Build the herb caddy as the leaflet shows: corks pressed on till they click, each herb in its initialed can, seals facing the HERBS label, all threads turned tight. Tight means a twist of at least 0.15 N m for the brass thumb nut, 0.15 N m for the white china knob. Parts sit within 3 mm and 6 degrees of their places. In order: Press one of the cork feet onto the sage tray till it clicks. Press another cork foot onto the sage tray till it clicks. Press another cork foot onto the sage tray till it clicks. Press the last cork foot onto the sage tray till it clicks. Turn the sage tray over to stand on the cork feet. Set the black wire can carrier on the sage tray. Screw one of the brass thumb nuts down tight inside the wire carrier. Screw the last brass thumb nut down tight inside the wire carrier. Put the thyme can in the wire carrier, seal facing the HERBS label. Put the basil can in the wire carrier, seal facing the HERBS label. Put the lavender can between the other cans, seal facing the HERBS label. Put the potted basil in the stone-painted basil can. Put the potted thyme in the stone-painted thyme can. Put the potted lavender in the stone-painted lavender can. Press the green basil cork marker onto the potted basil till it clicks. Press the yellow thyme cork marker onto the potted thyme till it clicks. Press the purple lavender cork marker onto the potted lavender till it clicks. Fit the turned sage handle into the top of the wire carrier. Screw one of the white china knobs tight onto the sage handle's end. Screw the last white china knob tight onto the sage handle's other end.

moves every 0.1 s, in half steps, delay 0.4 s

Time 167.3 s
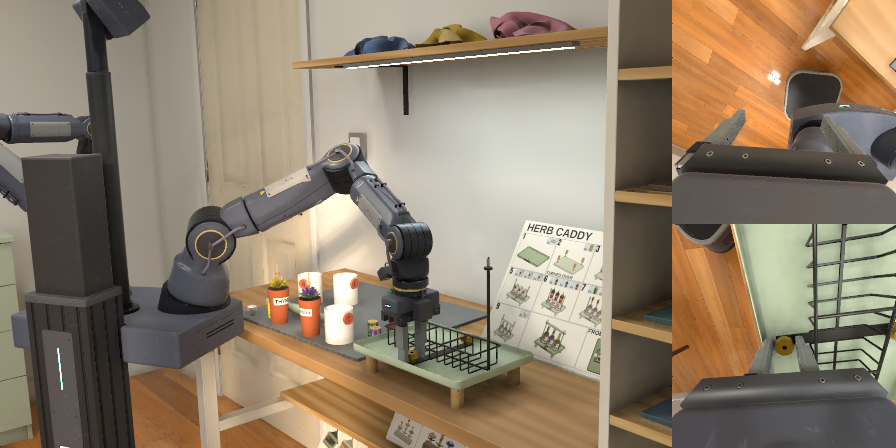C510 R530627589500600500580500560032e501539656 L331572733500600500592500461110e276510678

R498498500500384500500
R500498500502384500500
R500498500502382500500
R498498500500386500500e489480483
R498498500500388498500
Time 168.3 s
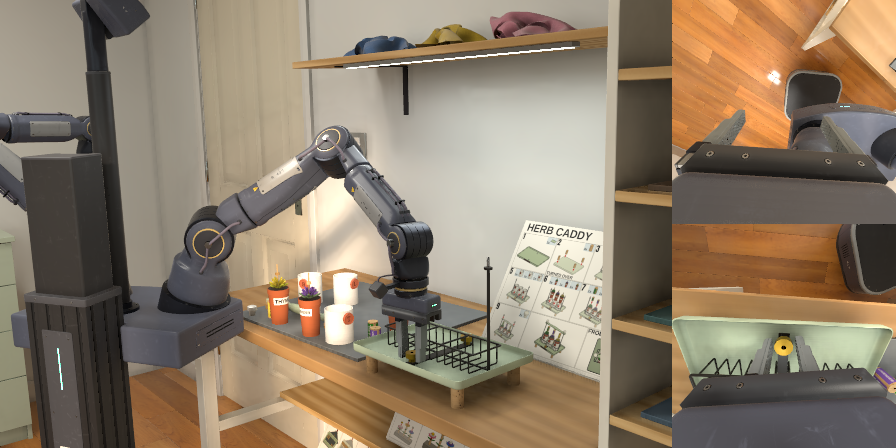C510 R530627589500600500421500561032e496528647 L331572733500600500592500461110e276509678

R498498500500386500500
R500500500500386500500
R498498500500386500500e489492482
R498498500500384500500
R498498500500386500500
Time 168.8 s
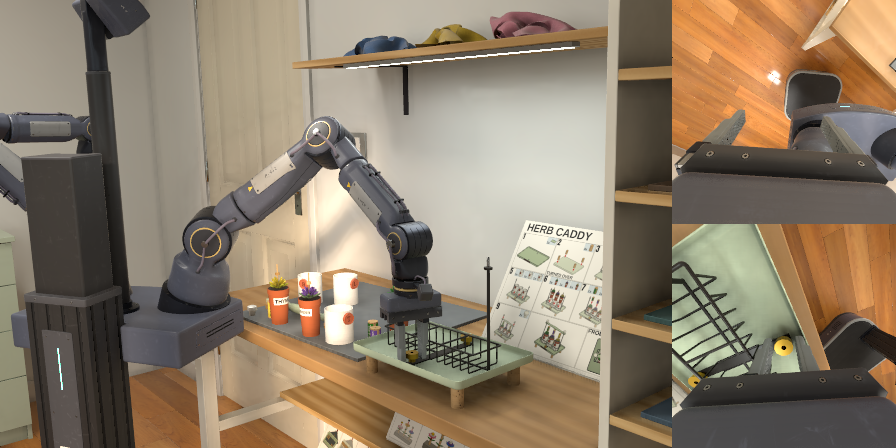C510 R530627589500600500409500458032e492523641 L331572733500600500592500461110e276509678

R500498500500386500500
R500498502500384500500
R498498502500386500500
R498498500500384500500
R498498500500384500500
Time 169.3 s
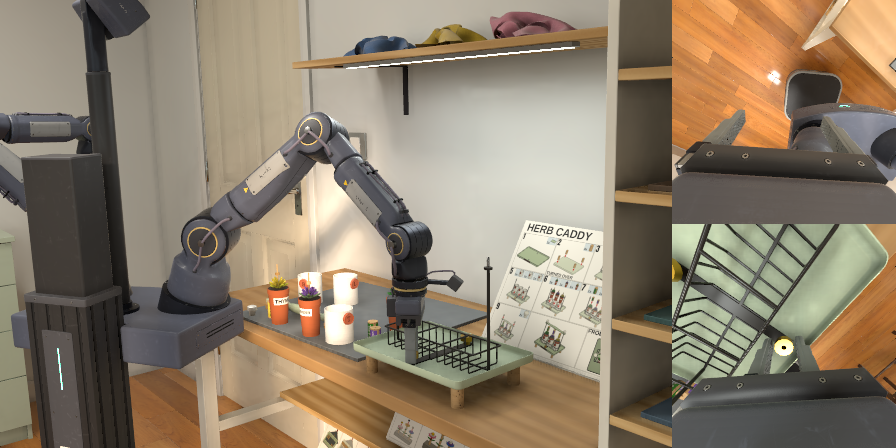C510 R530627589500600500493500400032e488520635 L331572733500600500592500461110e276510678

R500498500500388500500
R498500500500410500500
R498500500500434500500
R498498500500464500500
hold
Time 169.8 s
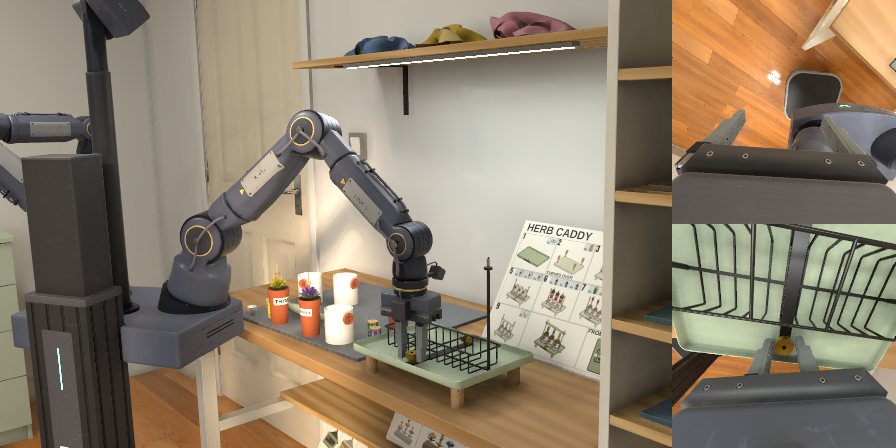C510 R530627589500600500585500448032e485518629 L331572733500600500592500461110e276510678

hold
hold
R498498500500500500468
hold
hold
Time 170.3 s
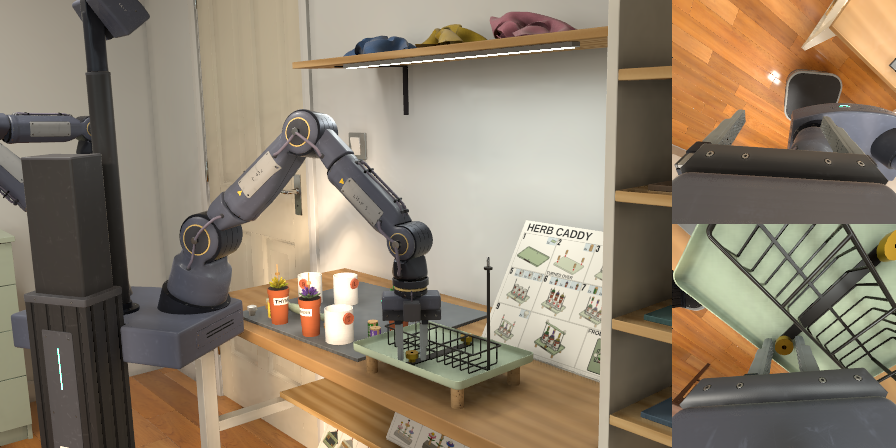C510 R530627589500600500600500496032e483517626 L331572733500600500592500461110e276510678

R500500502
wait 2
R498500500500514500500
R498500500500536500500
R498500500500564500500
R498500502500594500500
